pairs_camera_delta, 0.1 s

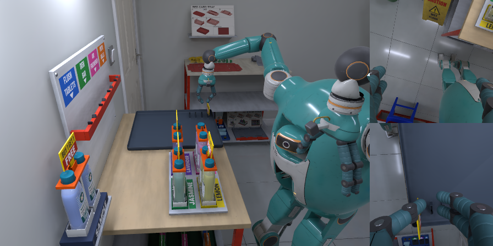R 109 -124 1353, -6 88 47, -100 -3 -8, 14, tips 0 -16 145, 12 15 147, -12 15 146. L 319 101 574, 0 88 48, -31 -45 84, 126, tips 0 75 145, 12 -74 147, -12 -74 147. Base. Camera 676, 0 -88 -47

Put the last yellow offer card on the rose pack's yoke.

R: position x=+18 y=-5 z=+54 rotation rx=+0.6 ry=-0.3 rz=-0.4 grip=+1 thumb thumb_x=+0 thumb_y=+0 thumb_z=+0 index index_x=+0 index_y=+0 index_z=+0 middle middle_x=+0 middle_y=+0 middle_z=+0 | L: position x=+0 y=-1 z=+0 rotation rx=-0.1 ry=+0.0 rz=+0.0 | base forward=+0 left=+0 turn_left=+0.0
